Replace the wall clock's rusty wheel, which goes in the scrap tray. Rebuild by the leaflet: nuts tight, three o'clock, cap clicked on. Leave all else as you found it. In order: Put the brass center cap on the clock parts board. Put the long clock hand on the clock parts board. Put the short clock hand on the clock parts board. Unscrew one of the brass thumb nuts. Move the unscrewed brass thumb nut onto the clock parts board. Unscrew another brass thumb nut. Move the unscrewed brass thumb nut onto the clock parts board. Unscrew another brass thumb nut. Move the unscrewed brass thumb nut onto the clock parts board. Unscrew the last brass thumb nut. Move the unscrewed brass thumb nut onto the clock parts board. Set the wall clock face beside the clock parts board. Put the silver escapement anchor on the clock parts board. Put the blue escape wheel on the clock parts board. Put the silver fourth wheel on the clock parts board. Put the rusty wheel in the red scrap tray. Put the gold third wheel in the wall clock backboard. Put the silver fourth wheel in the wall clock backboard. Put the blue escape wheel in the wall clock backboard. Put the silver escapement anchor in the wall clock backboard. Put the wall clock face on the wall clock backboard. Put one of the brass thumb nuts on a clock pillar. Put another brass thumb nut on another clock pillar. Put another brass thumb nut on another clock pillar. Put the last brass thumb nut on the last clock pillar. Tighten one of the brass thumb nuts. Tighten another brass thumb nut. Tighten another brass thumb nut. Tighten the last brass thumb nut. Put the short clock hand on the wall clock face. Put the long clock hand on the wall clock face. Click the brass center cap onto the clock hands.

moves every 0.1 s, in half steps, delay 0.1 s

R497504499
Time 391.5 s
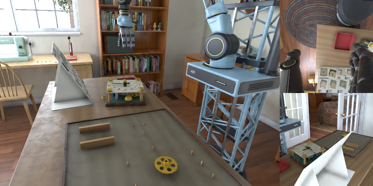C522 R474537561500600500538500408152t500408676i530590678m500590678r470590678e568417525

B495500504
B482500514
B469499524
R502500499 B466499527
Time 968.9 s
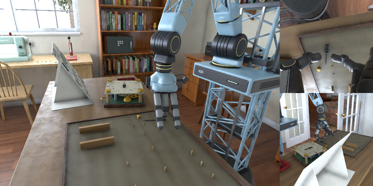C522 R522588411500600500512500401024t500475659i530625657m500523660r470624657e563424454

R498530498
R498526500
R498516500
hold
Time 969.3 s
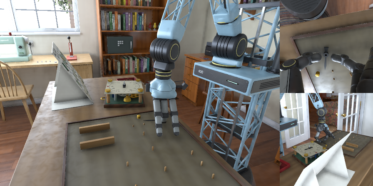C522 R522594411500600500511500401024t500475659i530625657m500523660r470624657e559427450

hold
Rt500503500m500497500
Rt500506500m500495500
Rm500495500
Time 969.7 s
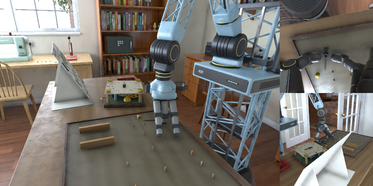C522 R522594411500600500511500401022t500476658i530625657m500521660r470624657e559427450

Rm500495500
Rt500504500m500495500
Rm500495500
Rt500504499m500495500
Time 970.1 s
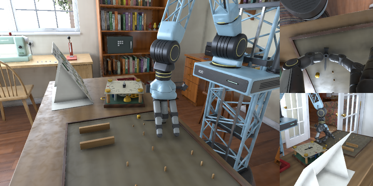C522 R522594411500600500511500401011t500481659i530625657m500515660r470624657e559427450

Rt500504499m500498500
Rt500501498i500498502m500497498r500499501
Ri500494505r500494505
Ri500493506r500493506
Ri500493505r500492506
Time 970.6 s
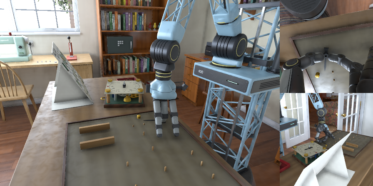C522 R522594411500600500511500401008t500482658i530621660m500514660r470621660e559427450

Ri500493505r500493505
Ri500494504r500494504
R498502498i500495504r500496503
R498492498
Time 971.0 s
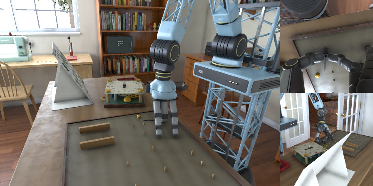C522 R522594411500600500511500401008t500482658i530614665m500513660r470613666e559427450

R498482498
R498478500
R498480500
hold
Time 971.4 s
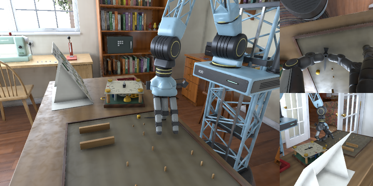C522 R522590411499600500511500401008t500482658i530611668m500513660r470612667e561425452

hold
hold
hold
R498498500
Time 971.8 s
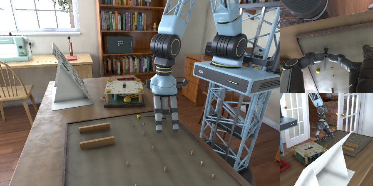C522 R522589411500600500511500401008t500482658i530611668m500513660r470612667e562424453

R496484500
R494464502
R489436509
R483416521
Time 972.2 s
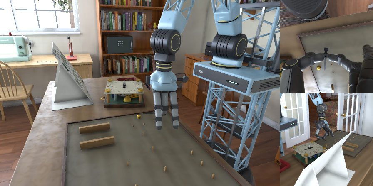C522 R522584411499600500511500401008t500482658i530611668m500513660r470611667e564423455

R468412540
R455422558
R440446575
R433468584
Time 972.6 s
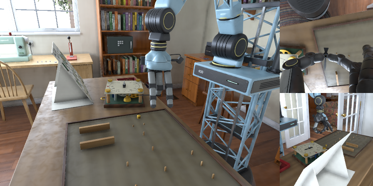C522 R515567420499600499511499401008t500482658i530611668m500513660r470611667e573416466

R431488590502502500500
R429498592
R429502594
R429504594
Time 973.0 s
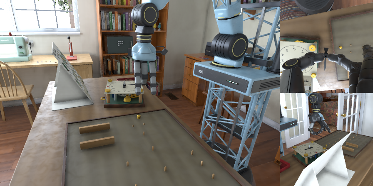C522 R502564438499600499510500401008t500482658i530611668m500513660r470611667e571415473

R429504592i500499500m500497498r500499501
R429504590502500502500
R431508586e495500524
R439514579502502502500
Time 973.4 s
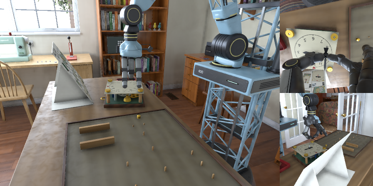C522 R488564457499600500511500401008t500481658i530610668m500513660r470611668e565417479

R459526554
R478532527
R492526508
hold
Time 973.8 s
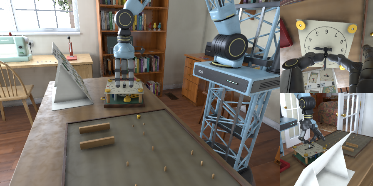C522 R481569466499600500510500400008t500481658i530610668m500513660r470611668e558420481

hold
hold
hold
R500508498
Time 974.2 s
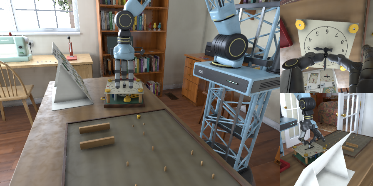C522 R481569466498600500509501400008t500481658i530610668m500513660r470611668e558420481

R500512498
R500516498
R498514498
hold
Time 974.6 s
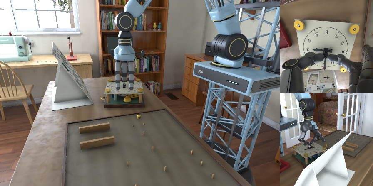C522 R481571466498600501509501400008t500481658i530610668m500513659r470611668e557421481

hold
hold
R498502498
R498496498
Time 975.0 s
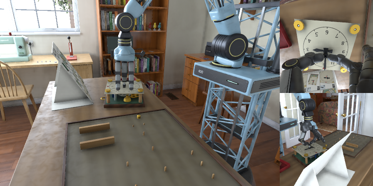C522 R481571466498600501509501400008t500481658i530610668m500513659r470611668e557421481

R496492498
R496490498
hold
R498500500
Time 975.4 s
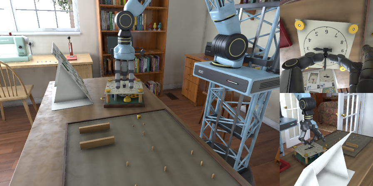C522 R481569466498600500510501400008t500481658i530610668m500513659r470611668e558420481

hold
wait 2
R498508500
R498514500
R498518500
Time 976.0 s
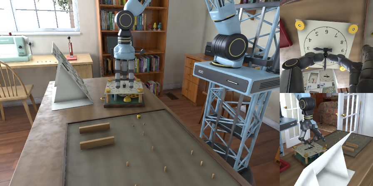C522 R481569466498600500509501400008t500481658i530610668m500513659r470611668e558420481

R498514498
R498510498
hold
hold
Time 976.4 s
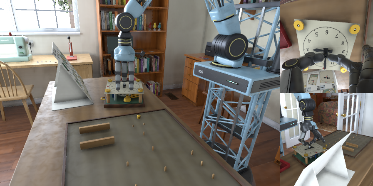C522 R481571466498600501509501400008t500481658i530610668m500513659r470611668e557421481

hold
hold
R498510498500502498500
R496518498498504498500
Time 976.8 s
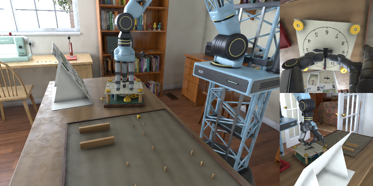C522 R481572466498600501509501400008t500481658i530610668m500513659r470611668e556421481

R496524498498504498500
R496522498
hold
R498506498t500503500
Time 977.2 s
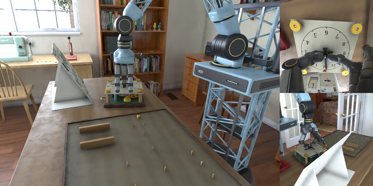C522 R481575466499600500507500400008t500481658i530610668m500513659r470611668e554422481

hold
hold
R498504498500504498500
R498504498500508498500
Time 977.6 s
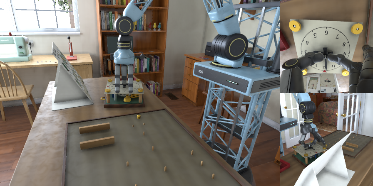C522 R481575466499600500507500400008t500481658i530610668m500513659r470611668e554422481

R498504498500508500500m500498500
R498504498500508500500t500502499
Rt500501500m500499500
R498506498t500499500m500501500
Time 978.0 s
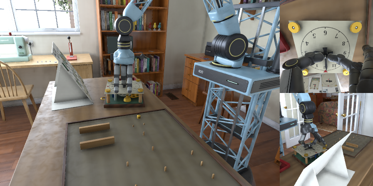C522 R481575466500600500501500400008t500481659i530610668m500512660r470611668e553423480

hold
Rt500498500m500502500
Rm500502500
Rt500496500m500504499
Rt500493500i500505497m500508500r500505497
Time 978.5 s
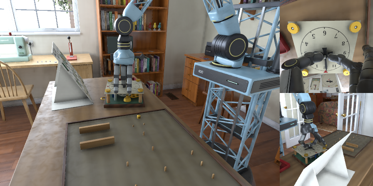C522 R481575466500600500501500400012t500479659i530610668m500514660r470611668e553423480

Ri500510493r500509493
Rt500498500i500511492r500510492
Ri500509493r500509493
Ri500506495m500501500r500506495
